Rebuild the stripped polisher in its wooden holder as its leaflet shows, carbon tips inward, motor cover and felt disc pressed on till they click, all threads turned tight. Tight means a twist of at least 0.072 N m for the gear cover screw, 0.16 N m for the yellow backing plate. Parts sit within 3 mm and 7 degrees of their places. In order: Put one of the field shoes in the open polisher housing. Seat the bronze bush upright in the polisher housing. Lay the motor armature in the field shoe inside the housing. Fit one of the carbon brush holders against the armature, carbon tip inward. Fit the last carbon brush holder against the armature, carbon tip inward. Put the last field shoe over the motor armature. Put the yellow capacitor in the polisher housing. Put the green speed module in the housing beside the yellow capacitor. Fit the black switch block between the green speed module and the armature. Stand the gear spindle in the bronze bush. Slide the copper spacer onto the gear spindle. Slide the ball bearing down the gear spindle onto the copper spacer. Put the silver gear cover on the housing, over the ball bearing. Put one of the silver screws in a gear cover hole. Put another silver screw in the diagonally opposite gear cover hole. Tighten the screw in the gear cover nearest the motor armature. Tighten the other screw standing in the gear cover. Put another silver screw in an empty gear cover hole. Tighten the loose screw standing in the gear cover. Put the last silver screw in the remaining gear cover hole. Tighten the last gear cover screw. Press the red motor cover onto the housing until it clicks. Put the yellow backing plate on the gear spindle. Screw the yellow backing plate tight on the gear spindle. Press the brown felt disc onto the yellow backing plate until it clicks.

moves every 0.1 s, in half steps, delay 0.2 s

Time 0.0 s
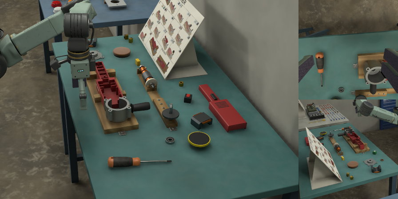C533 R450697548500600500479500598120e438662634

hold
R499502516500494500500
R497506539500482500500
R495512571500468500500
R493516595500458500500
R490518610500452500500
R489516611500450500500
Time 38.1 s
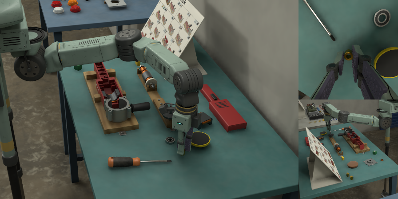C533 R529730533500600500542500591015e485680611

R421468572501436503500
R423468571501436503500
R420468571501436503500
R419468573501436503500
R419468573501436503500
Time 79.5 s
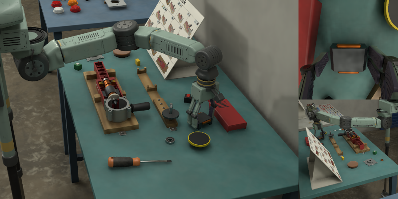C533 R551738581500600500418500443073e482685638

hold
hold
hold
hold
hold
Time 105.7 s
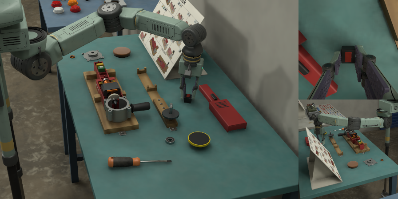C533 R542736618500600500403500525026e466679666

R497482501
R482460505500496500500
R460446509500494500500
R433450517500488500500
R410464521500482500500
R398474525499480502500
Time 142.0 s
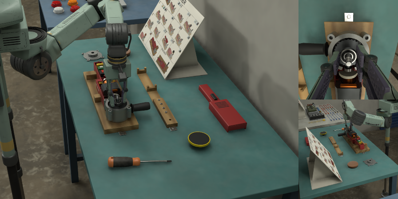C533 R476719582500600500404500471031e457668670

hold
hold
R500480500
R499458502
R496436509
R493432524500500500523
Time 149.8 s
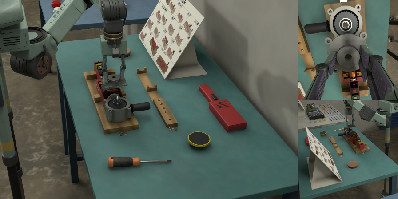C533 R473703592500600501401500484042e444659676

R506518485e528530490
R503512499e511520502
hold
hold
hold
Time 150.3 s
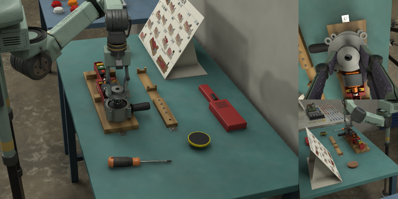C533 R476707581500600500401500485042e457664668

R499500502
R499502502500502500500
R499506502
R500510500
R500510500
R500510500
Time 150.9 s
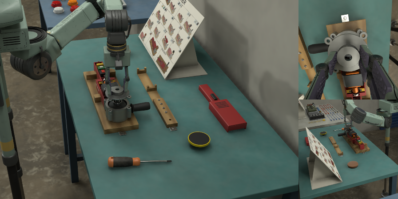C533 R476708582500600500401500486042e457665668

R500510500
R500512500
R500512500
R500510500
R500510500
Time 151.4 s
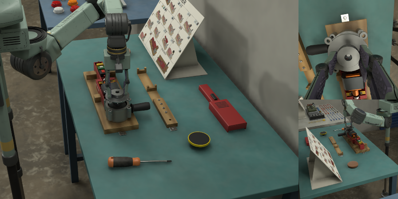C533 R476711582500600500401500486042e457666669

R500510500
R500510500
R500510500
R500510500
R500510500
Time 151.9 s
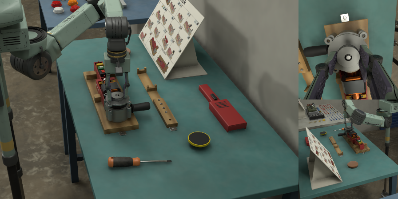C533 R476714582500600500401500486042e457667669

R500510500
R500510500
R500512500
R500512500
R500508500
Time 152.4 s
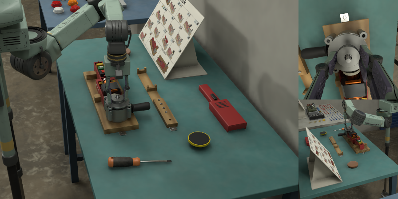C533 R476717582500600500401500486042e458668669

R500500500
R500498500
hold
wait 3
R500500500500500500511
hold
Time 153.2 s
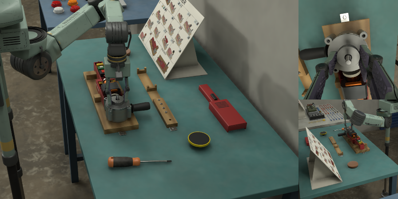C533 R476718582500600500401500486042e458669670

hold
hold
hold
hold
R498488499
R500472500
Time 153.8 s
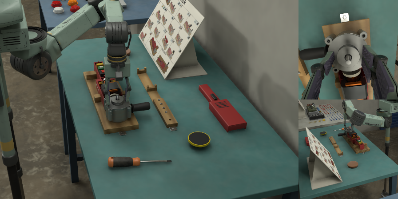C533 R476718582500600500401500486054e458669670

R506448502
R519434504500498500462
R551450511502494501500
R582476518502490501500
R599506522500490500500
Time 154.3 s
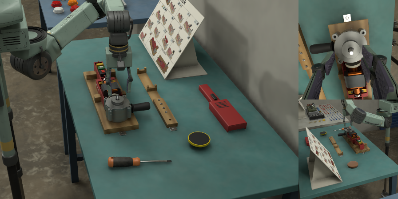C533 R478707582500600500401500486049e457665668

R599524522500490500500
R597534521501490498500
R597540521501490498500
R595544521499490497500
R589548519499490497500
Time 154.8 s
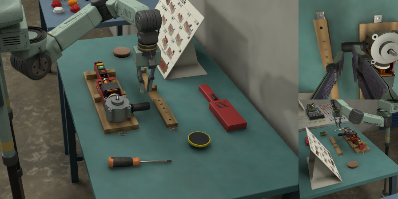C533 R503710587499600500403499477016e461667665

R565558515
R540568508
R518562505
R506548502
R500526500
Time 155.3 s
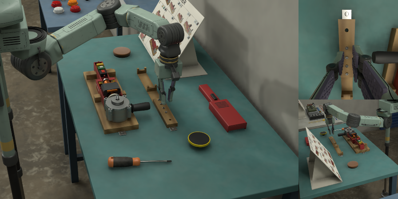C533 R520724591499600500404499472016e466675663

R500512500
hold
R500500500
R500502500
R502518497
R502534494
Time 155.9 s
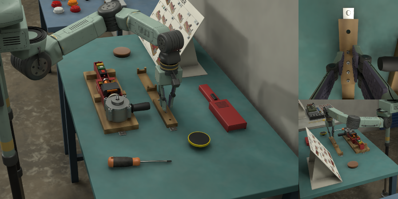C533 R520729591500600500404500472016e467678664

R501536496
R498526499
R500514500
R500504500500498500500
R502504501500498500484
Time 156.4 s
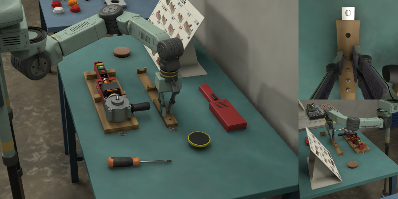C533 R520736590500600500404500472015e467681664

hold
R502504501500500500500
R503502499
hold
hold
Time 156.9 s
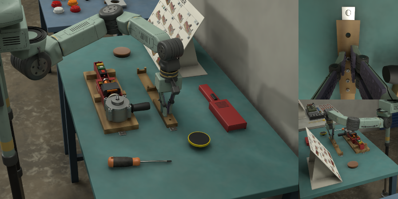C533 R520736590500600500404500471008e467681664

R500502500
hold
hold
R500486500
R498466499500498500500
R492438497500488500500
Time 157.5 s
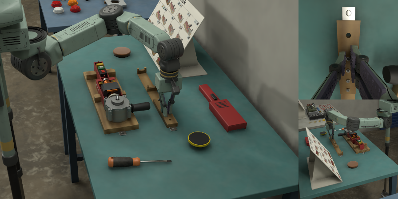C533 R520736590500600500404500471008e468681664

R478418493500476500500
R458414483500456500500
R440422478500436500500
R432442475499420502500
R432464475501412503500e482468502
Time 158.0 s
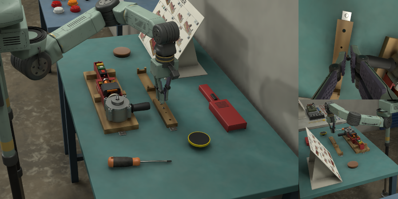C533 R514718588501600500413500450008e465672663

R430476474501408503500e489482502
R429478473499408502500e492488502
R427476472499406502500e490482500
R427478472499406502500e497492498
R425482471499406502500e503500495
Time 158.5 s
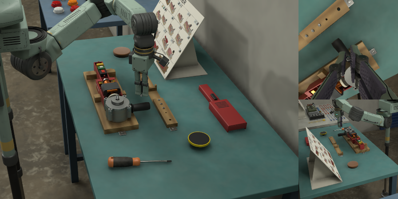C533 R496709581501600500475500403008e460662663

R423486471499404502500e502494494
R426494474501404503500e503492492
R434504476501410503500e511504491
R452528482499438502500e513516495
R469546488499466502500e510518500
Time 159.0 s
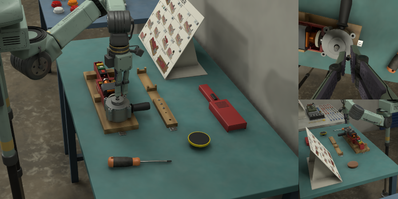C533 R477706574501600500555500417008e459660662

R485544494499486502500
R495528497
R500514500
hold
hold
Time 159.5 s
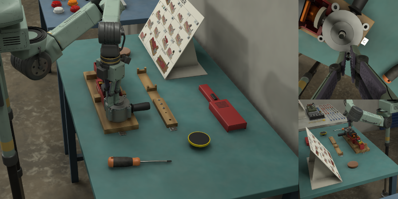C533 R471714572500600500573500432008e462663662

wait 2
R500502500
R500506500
R500510500
R500512500
R500512500
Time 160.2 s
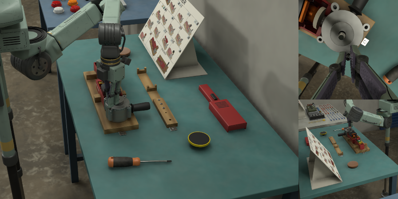C533 R471715572500600500573500431008e462663662

R500512500
R501512498
R500510500
R500500500
hold
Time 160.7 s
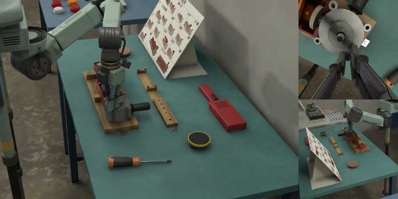C533 R471718572500600500573500431008e462664662

hold
hold
hold
hold
R500498500500508500500
